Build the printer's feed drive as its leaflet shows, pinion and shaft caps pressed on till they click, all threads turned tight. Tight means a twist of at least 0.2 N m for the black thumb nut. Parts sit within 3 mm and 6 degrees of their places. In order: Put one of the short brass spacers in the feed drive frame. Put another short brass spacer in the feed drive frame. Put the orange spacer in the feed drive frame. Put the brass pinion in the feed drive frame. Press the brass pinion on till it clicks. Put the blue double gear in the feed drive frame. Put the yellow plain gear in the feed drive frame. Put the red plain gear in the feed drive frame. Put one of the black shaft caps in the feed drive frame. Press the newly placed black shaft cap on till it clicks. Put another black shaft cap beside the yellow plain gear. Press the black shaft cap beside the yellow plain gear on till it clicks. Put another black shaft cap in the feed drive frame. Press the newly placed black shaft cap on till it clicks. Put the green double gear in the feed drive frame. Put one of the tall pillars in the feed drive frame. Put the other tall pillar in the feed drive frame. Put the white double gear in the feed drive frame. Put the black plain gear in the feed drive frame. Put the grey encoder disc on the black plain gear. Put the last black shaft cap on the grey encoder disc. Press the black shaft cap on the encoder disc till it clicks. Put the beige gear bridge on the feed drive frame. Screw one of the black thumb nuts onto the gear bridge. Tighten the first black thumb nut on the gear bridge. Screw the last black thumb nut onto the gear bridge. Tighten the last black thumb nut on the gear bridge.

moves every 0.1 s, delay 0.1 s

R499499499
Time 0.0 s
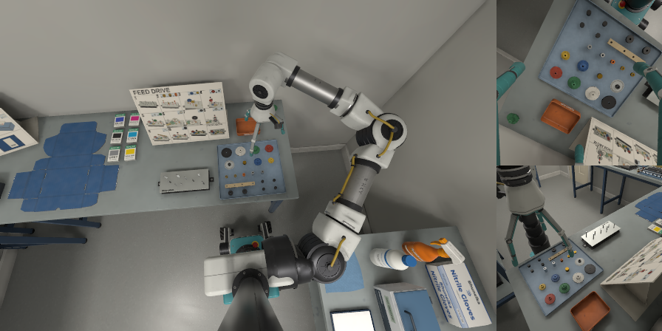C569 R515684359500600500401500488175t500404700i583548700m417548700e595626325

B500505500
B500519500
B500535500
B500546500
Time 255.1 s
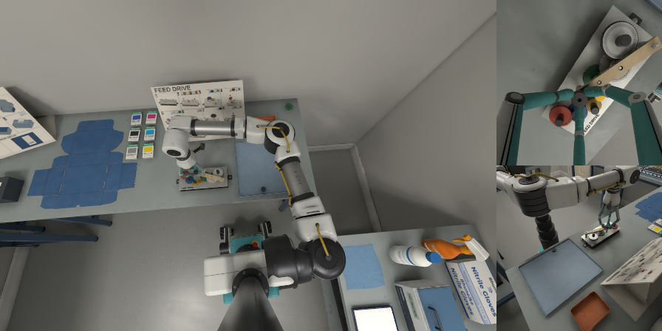C569 R440727333500600500512500401018t500485698i515505699m487508699e529653337

R499498498500509499500
R499498498500509499500i464493485m524474485
R499498498500509500500
R499498498500509500500
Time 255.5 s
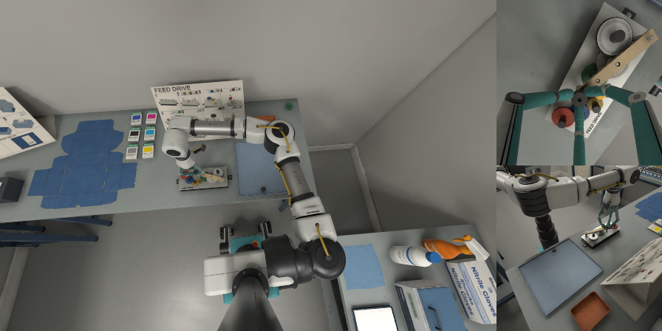C569 R440727333500600500503500400018t500484699i515506699m487508699e528653337

R500498499500509500500
R499498499500509500500i463494485m523473485
R499499499500498500500
hold
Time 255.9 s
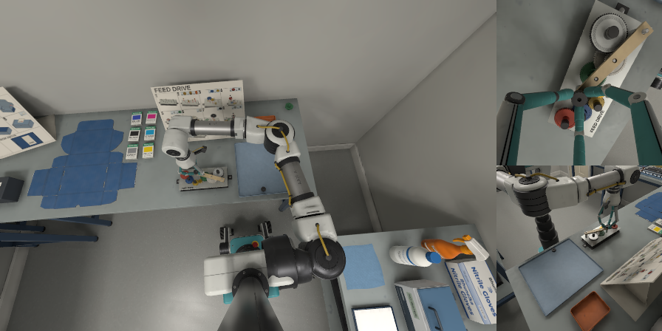C569 R440727333500600500494500400018t500484699i514508699m485505699e529653338

Ri466488485m527492489
Rt500521492i471484486m522504494
Ri473482486
R495496494
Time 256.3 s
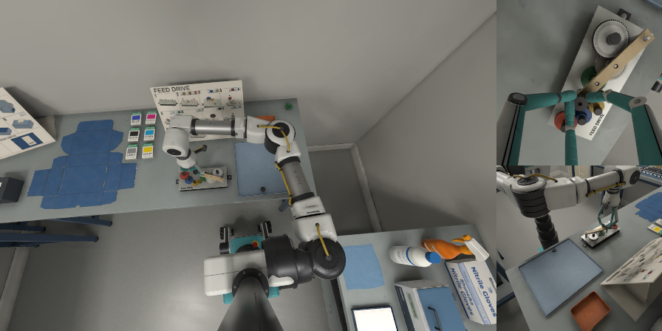C569 R440727334500600500498500400014t500489698i509512699m493488693e528653337

R495491494t500519492i473481486
R495486494500499501500
R495482494
R494481494i475479486m522504493
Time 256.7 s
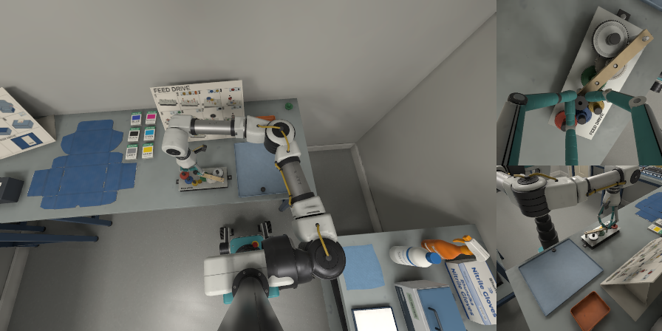C569 R440725333500600500499500400008t500492696i508508698m493491694e528652337

Rt500518493i475483487m522500492
Rt500491504i516504507m494509505
hold
Rt500492504
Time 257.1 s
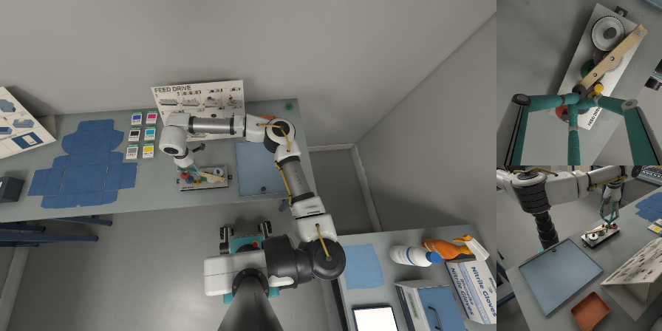C569 R439722333500600500499500400006t500490698i505505697m489499698e529651338

Ri506501502m500507501
R500499499
Rt500499500i502500500m500504500
Rt500493500i506503500m494504501
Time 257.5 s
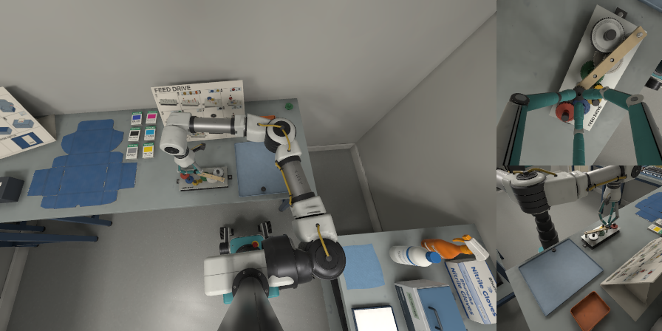C569 R440722333499600500499500400012t500487700i511506699m489506699e529651338

Rt500490500i509505500m491505501
Rm493504500
hold
hold
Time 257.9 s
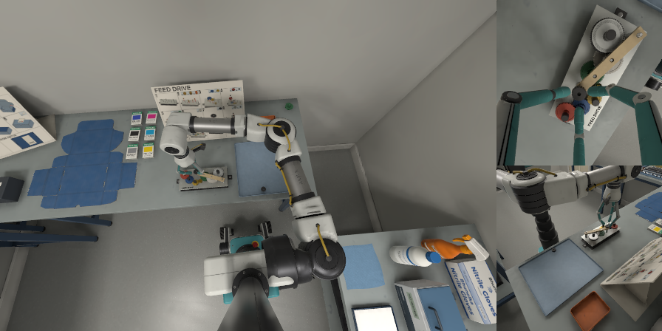C569 R440722333499600500499500400032t500477700i520511699m480511699e529651338

hold
R499499499500485500500
R499499499500465499500
R499499499501447499500
R499499499501438500500
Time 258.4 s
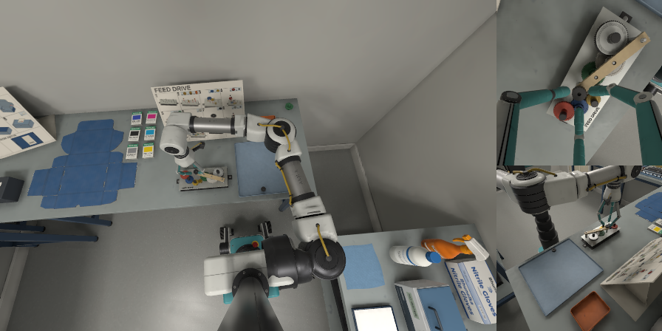C569 R440722333500600500521500402033t500477700i520511699m480511699e528651338

R500499499500435500500
R500499499500434500500
R500500499500433500500
R499500499500434500500
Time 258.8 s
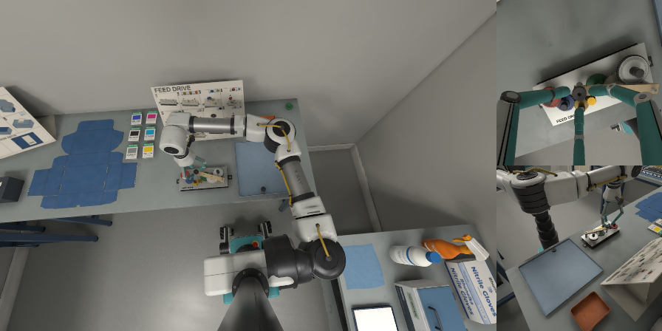C569 R440722333500600500580500440033t500477700i520511699m480511699e529651338

R500499499500448500500
R500499499500469500500
hold
hold
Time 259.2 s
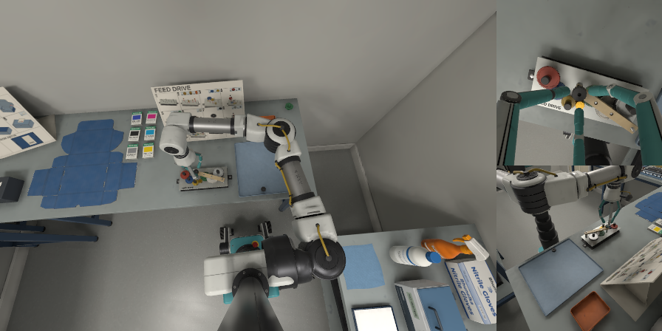C569 R440722333500600500600500490033t500477700i520511699m480511699e529651338

hold
hold
R499504499
R499509499
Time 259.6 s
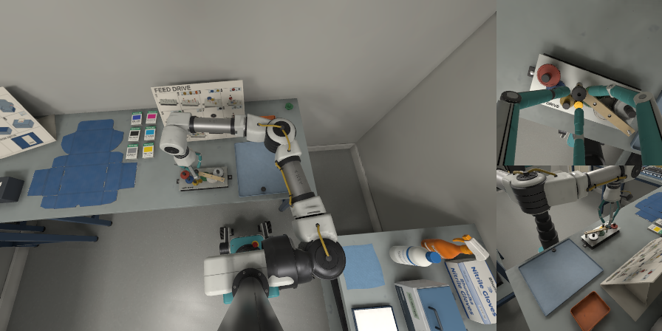C569 R440722333500600500600500492033t500477700i520511699m480511699e529651338

R499514499
R498514499
hold
R499504499
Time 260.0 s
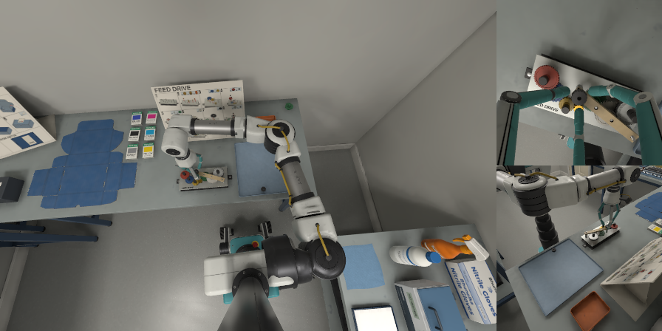C569 R440727333500600500600500492033t500477700i520511699m480511699e529654338

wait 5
R499500499
hold
hold
R499500498t500506500i495497500m505498500
Ri491495500m509495500
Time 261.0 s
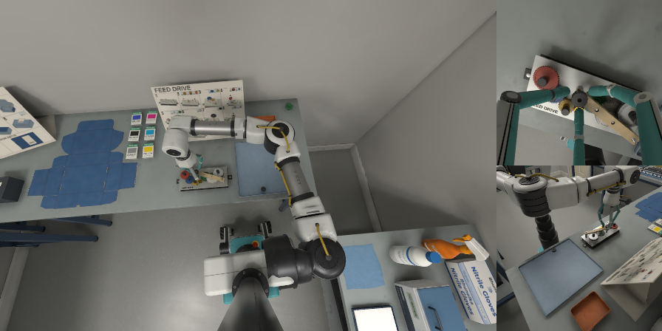C569 R440727333500600500600500492032t500477700i520511699m480511699e529654338

Rt500506500i496498500m504498500
Rt500505500i500500499
Rt500509497i488493496m511494496
Rt500518493i476486490m523487490
Rt500524490i467481485m531482485
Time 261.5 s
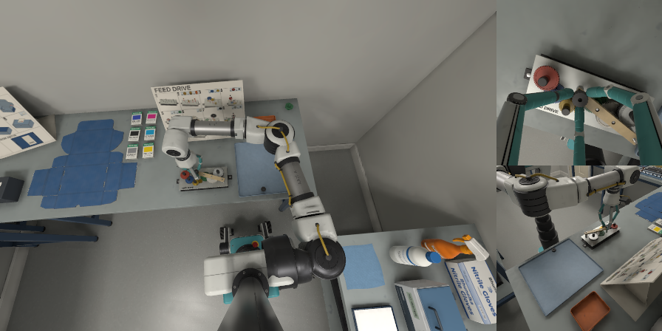C569 R440728333500600500600500492019t500485699i515508699m487508699e529654338

R500499499i468482485
R500499499501501500500t500516494i477487490m521487491
R500499499501504500500t500515494i478488491m521488491
R500499499500508500500
R500499499500510500500
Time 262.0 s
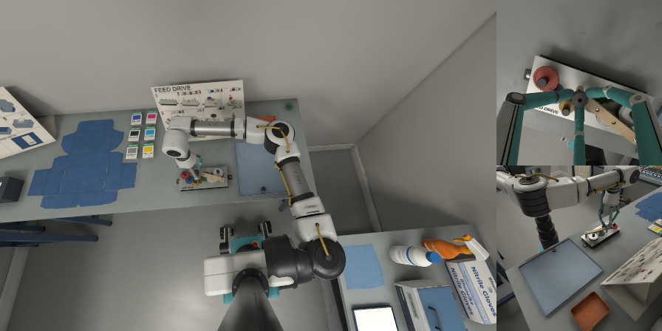C569 R440728333500600500599500488019t500485699i515508699m487509699e529654338

R500499499500511500500
R500499499500511500500t500517494i475489490m521486491
R500499500500511500500t500520493i471488488m524484489
R500499500500511500500t500522491i468487486m526482487
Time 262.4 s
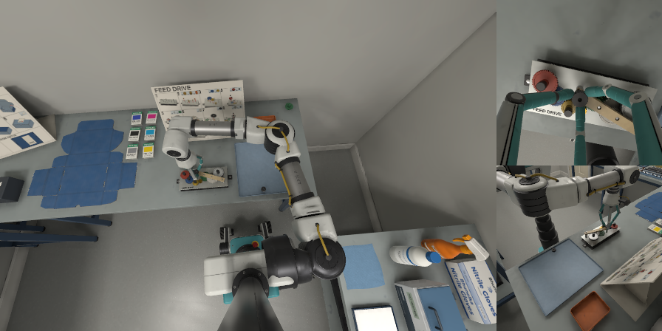C569 R440728333500600500597500476019t500485699i516507699m488509699e529654338

R500499500500511500500t500523491i466487485m527481486
R500499499500511500500m527480486
R500499499500509500500
R500499499500507500500i465489485m527479486
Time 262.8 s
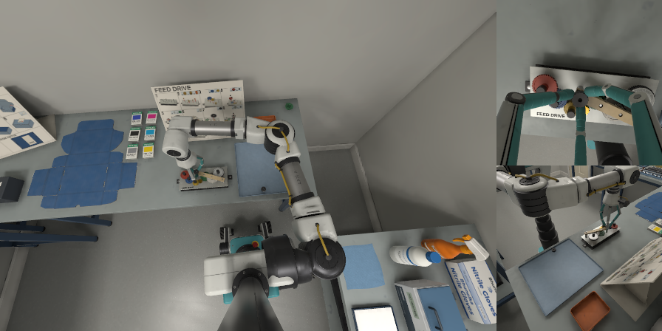C569 R440728333500600500594500465018t500485698i516505699m488510699e529654338

R500499499500505500500
R500499499500505500500i464491485m526477486
R500499499500504500500
R500499499500504500500
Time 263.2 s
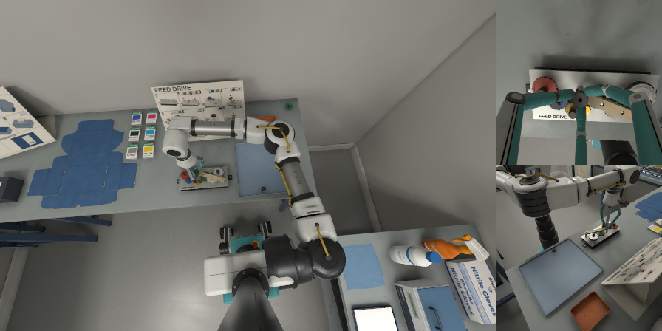C569 R440728333500600500592500460018t500486698i516505699m488510699e529654338

R500499499500504500500i463493485m525476486
R500499499500504500500
R500499499500504500500i463494485m524475486
R500499499501504500500
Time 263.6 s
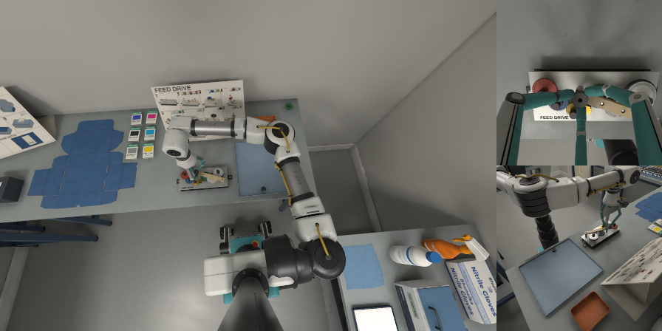C569 R440728333500600500590500457018t500485698i516506699m488511699e529654338

R500499499501504500500i462494485m524474486
R500499499500500500500
hold
Rt501522492i461495485m523473486
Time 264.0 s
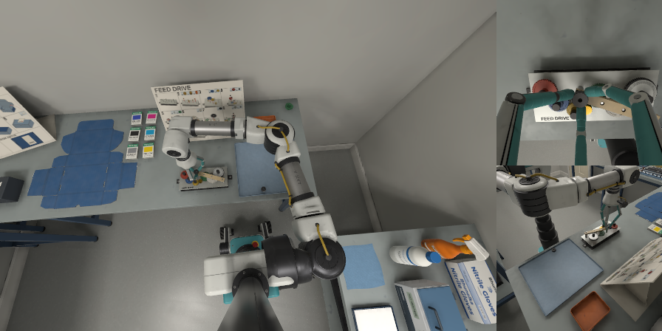C569 R440728333500600500590500456018t500485698i515507699m488510699e529654338

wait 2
Rt501517494i471495489m519479490
R500498499t500506498i490498497m506493497
R499497499t500499500i501500500m499500500
R500495499t500499500m499500500
R500488498t500499500i501501500m498500500
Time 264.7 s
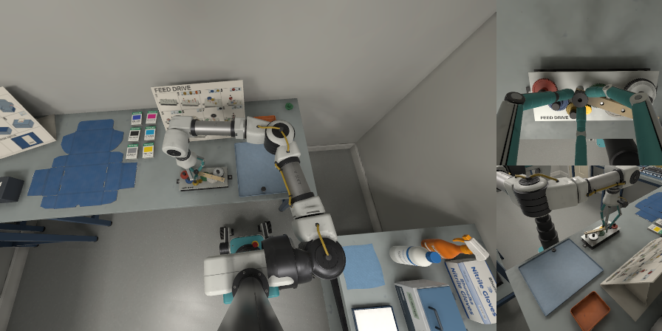C569 R440728333500600500590500456022t500484699i517508699m487512699e529654338

R504481498501499500500t500498500i501502500m498500500
R518478495501497500500t500495500i504503500m495502500
R535480491500493500500t500494500i504503500m494502500
R552485487500486500500m495501500
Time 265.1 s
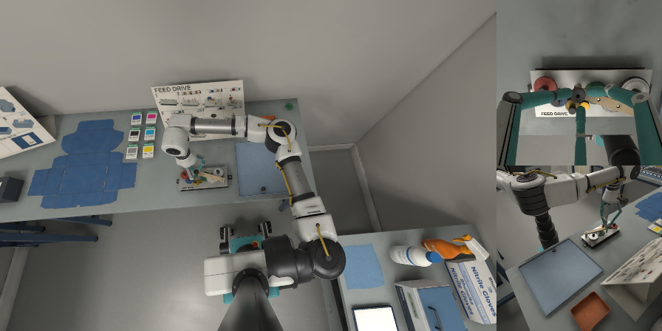C569 R443722332500600500591500458030t500479699i519511699m483513699e534651339

R563490486500480500500t500498501
R568495485500475499500t500499501m499499500
R570497484500472499500
R570499484499470499500
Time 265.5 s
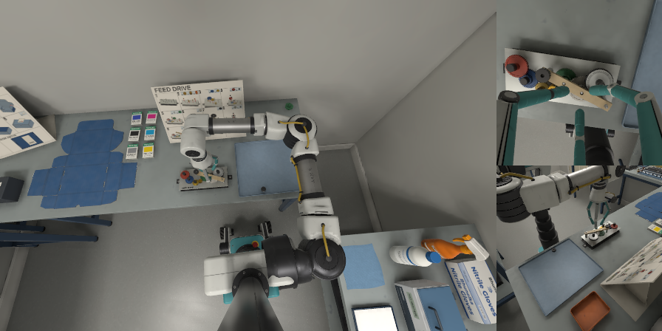C569 R463719328499600501598501479036t500476700i521512699m479513699e554650341

R570499483499468499500
R569499483499467499500
R569499483500467499500
R569501484500468499500
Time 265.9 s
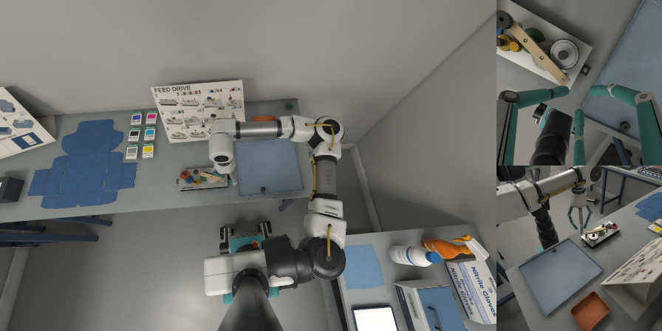C569 R485719323499600500599501515036t500476700i521512699m479512699e576651338

R569504484500470499500
R567511484500472499500
R563519485500475499500e567510465
R551529487500482499500e556513467
